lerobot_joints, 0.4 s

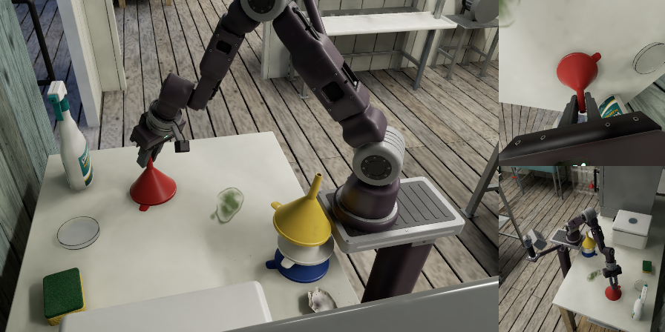R joints 34 38 4 118 -103 12 121, 527 -294 97, 30 -38 -88, 79 62 0, 17. Camera 487 527 692, -20 -77 -61, -97 23 3
{"j1.pos": 34.4, "j2.pos": 37.6, "j3.pos": 3.9, "j4.pos": 117.7, "j5.pos": -103.3, "j6.pos": 12.1, "j7.pos": 120.6, "grip.pos": 15}

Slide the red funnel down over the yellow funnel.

{"j1.pos": 33.4, "j2.pos": 30.4, "j3.pos": 10.9, "j4.pos": 116.1, "j5.pos": -65.2, "j6.pos": 21.2, "j7.pos": 91.2, "grip.pos": 13}
